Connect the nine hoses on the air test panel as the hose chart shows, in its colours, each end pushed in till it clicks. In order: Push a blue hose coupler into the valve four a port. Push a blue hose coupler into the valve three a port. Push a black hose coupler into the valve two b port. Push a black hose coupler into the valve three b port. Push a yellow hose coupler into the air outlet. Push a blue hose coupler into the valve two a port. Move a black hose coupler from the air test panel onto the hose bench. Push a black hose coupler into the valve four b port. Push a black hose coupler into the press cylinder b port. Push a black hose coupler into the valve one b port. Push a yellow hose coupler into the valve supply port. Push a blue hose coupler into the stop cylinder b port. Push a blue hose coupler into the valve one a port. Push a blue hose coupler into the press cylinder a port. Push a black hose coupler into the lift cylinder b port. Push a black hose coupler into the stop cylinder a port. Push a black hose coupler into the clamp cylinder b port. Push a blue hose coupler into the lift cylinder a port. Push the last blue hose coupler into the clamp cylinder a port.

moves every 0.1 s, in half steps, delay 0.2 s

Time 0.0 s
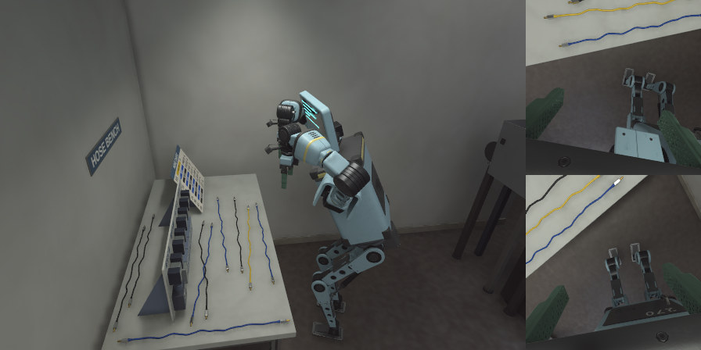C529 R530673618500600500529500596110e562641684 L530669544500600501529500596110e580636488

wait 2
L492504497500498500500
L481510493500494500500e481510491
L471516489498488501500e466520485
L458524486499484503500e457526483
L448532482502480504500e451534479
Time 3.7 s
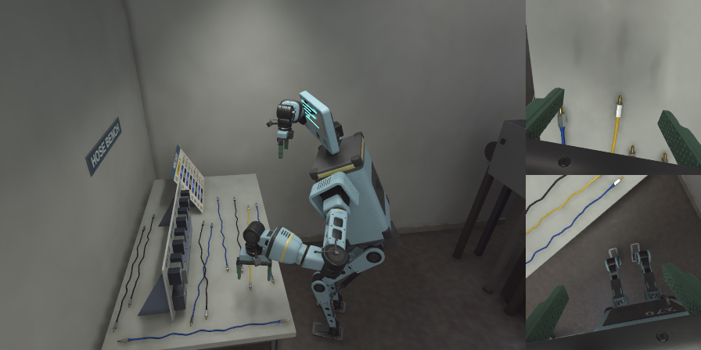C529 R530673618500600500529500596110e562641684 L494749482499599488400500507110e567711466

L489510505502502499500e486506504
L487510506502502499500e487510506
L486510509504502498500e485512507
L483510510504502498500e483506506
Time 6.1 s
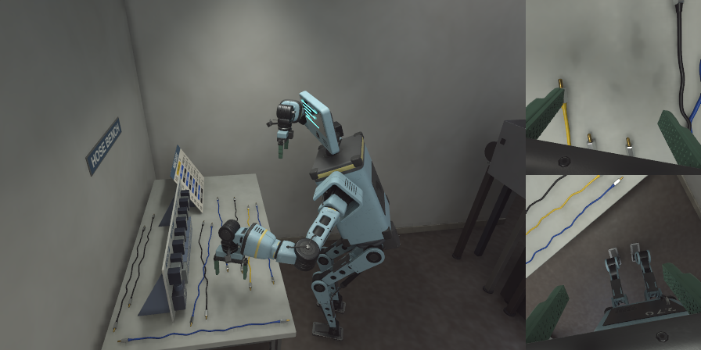C529 R530673618500600500529500596110e562641684 L470753489499599487403502522110e543710476

L489494496498500501500e493494503
L493496499e496496502
L496496500498502501500e498498501
L499498498e497494499
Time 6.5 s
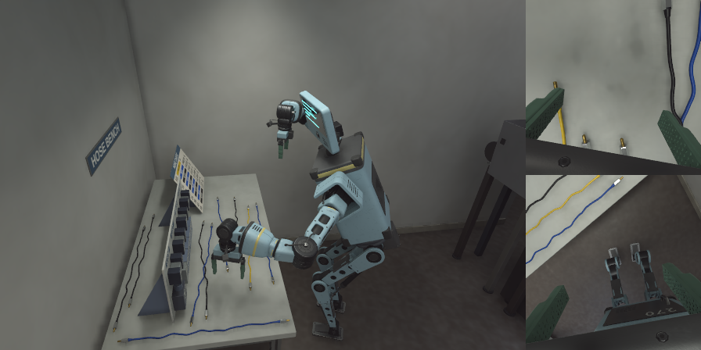C529 R530673618500600500529500596110e562641684 L468751489498599485403502523110e542709477

Le502498499
hold
hold
hold
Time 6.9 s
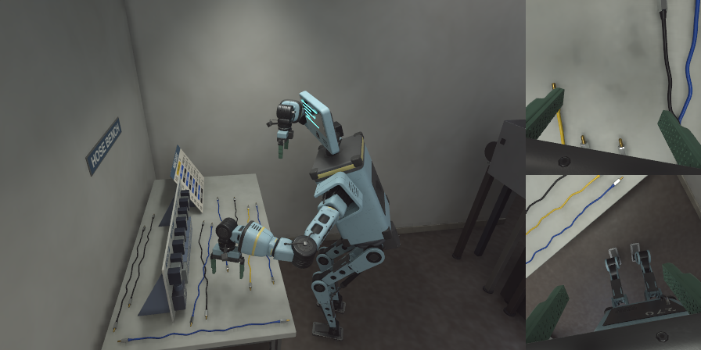C529 R530673618500600500529500596110e562641684 L467751488498599485403502524110e542709477

hold
hold
L497498499
L495496498498500501500
L494494496496500500500e496494502
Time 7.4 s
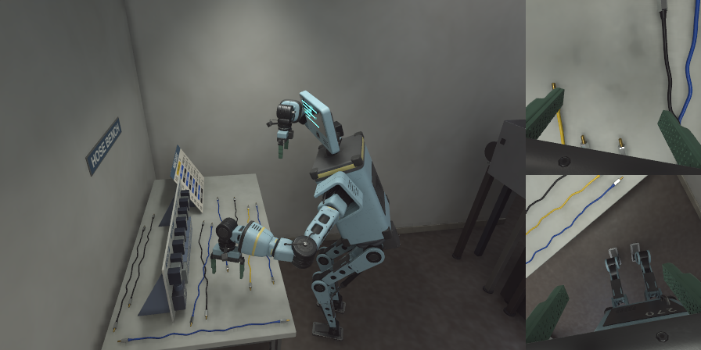C529 R530673618500600500529500596110e562641684 L467751488498599485403502524110e542709477

L493492494e492486502
L490490493496500502500e492486502
L490488492496500502500e495490503
L488484488495500503500e493488503
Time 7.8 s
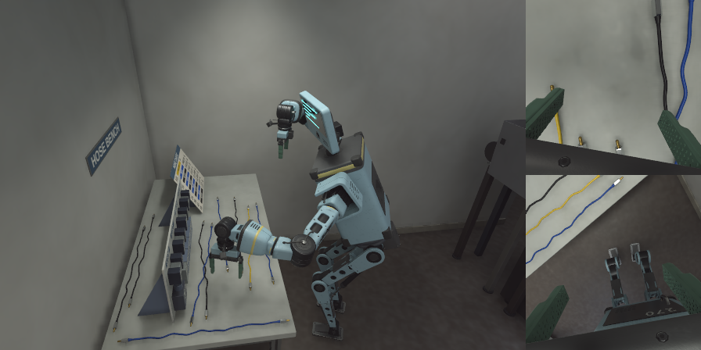C529 R530673618500600500529500596110e562641684 L465749487497598482403502524110e540707477

L487484486494502501500e491486504
L486482484494502501500e493486503
L487478482492500502500e495482503
L487474477492498502500e495480503
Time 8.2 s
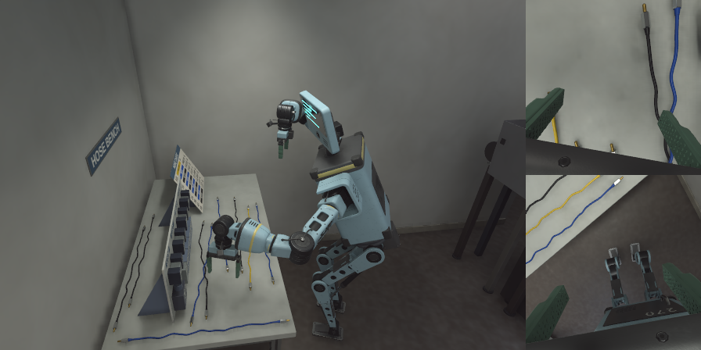C529 R530673618500600500529500596110e562641684 L463746484497598478403502524110e538704478

L486472475493498503500e492474502
L487470473490498502500e495476503
L490466469490498502500e496476502
L490466469490498502500e496476502
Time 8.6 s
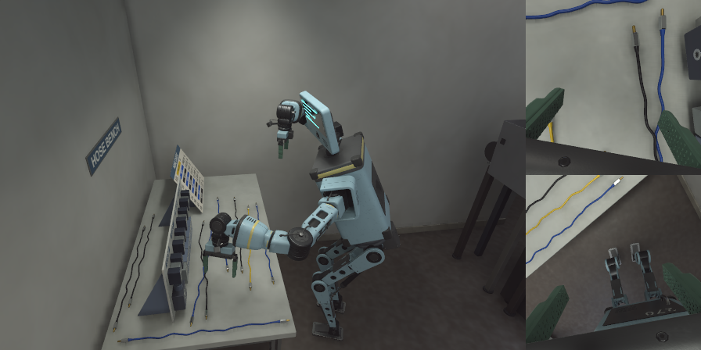C529 R530673618500600500529500596110e562641684 L460739478495596471403502523110e537699479

L492466464490496502500e498476501
L496464462490496502500e502476499
L499462459490496502500e501474497
L500464458490494502500e503476497
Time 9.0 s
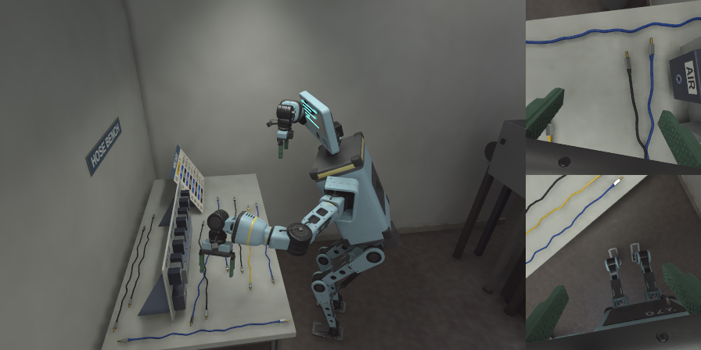C529 R530673618500600500529500596110e562641684 L459731470494593464402502520110e536694479

L503464459491494504500e503478497
Re503494501 L505464458490494502500e505476497
L507466457492494502500e504478500
L508468461492494502500e506482499
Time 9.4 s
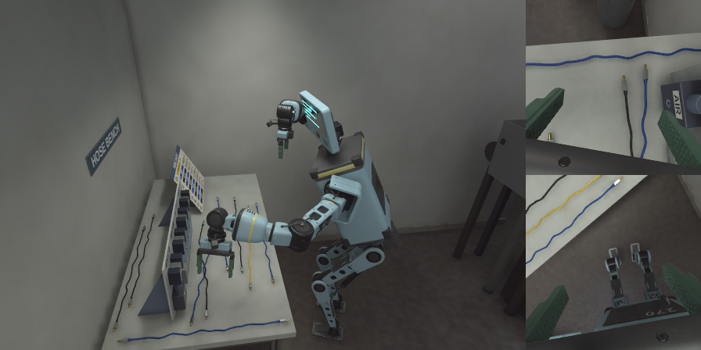C529 R530673618500600500529500596110e562640685 L459725462494591458401501516110e537689479

L511468462492494502500e505482497
L512470464495494503500e507482497
L511476466495494503500e507484497
L511478471494494501500e504490498
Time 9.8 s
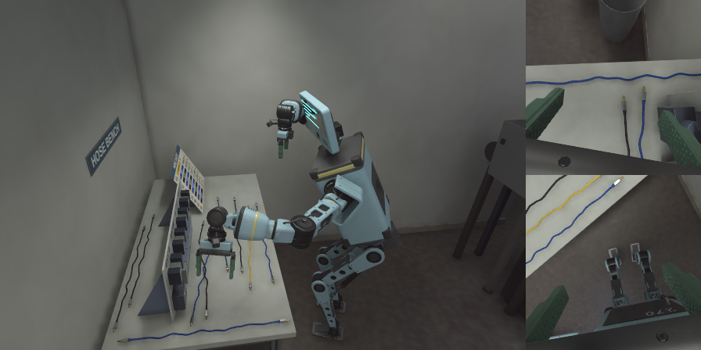C529 R530673618500600500529500596110e562640684 L461717453495588454401500511110e539685478

L511482475496494500500e506488499
L508486479
L508488483498498501500
L506490489498498501500
